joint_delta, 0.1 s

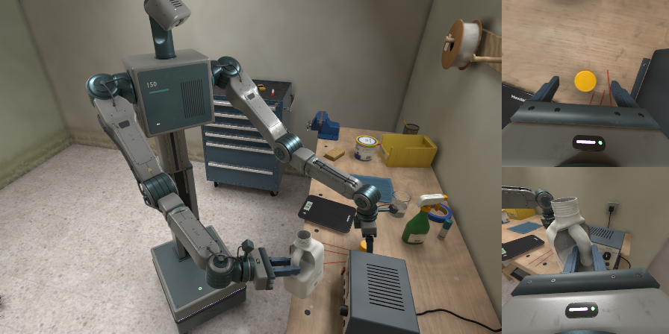R joints 49 -9 37 -104 63 -97, 813 70 1081, 32 93 -15, 94 -31 12, 23. L joints 50 15 36 2 -77 -141, 768 461 923, 13 16 -98, 77 -64 0, 100. Torso joints 910. Camera 1218 -298 1768, -72 41 -55, 50 87 0

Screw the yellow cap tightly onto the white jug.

R499500503501501501493 L510497449497542500493
